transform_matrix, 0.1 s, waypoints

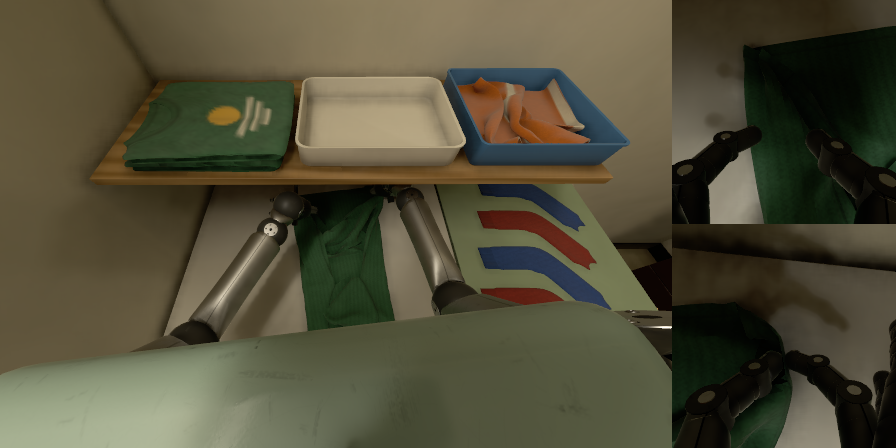R 675 -246 802, 50 -5 -86, 5 -100 8, 0, tips 0 -9 146, 23 85 142, 0 8 148, -23 81 144. L 605 62 829, 54 -5 -84, -17 -98 -5, 34, tips 0 27 145, 23 -102 129, 0 -25 146, -23 -102 129. Base. Head -6 59. Camera 122 -8 1512, 51 -6 -86, -11 -99 0
right matrix: 0.864 0.047 0.501 0.675 0.082 -0.995 -0.049 -0.246 0.497 0.083 -0.864 0.802; gripper: 0.000; thumb: 0.000 -0.009 0.146; index: 0.023 0.085 0.142; middle: 0.000 0.008 0.148; ring: -0.023 0.081 0.144
left matrix: 0.826 -0.171 0.537 0.605 -0.171 -0.984 -0.051 0.062 0.537 -0.050 -0.842 0.829; gripper: 0.034; thumb: 0.000 0.027 0.145; index: 0.023 -0.102 0.129; middle: 0.000 -0.025 0.146; ring: -0.023 -0.102 0.129
base: 0.000 0.000 0.000
head: -0.110 1.026

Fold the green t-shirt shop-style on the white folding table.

right matrix: 0.859 0.046 0.509 0.675 0.079 -0.996 -0.043 -0.246 0.505 0.077 -0.859 0.802; thumb: 0.000 0.025 0.122; index: 0.023 0.085 0.143; middle: 0.000 -0.040 0.107
left matrix: 0.821 -0.172 0.544 0.610 -0.165 -0.984 -0.062 0.045 0.546 -0.039 -0.837 0.823; gripper: 0.035; index: 0.023 -0.102 0.130
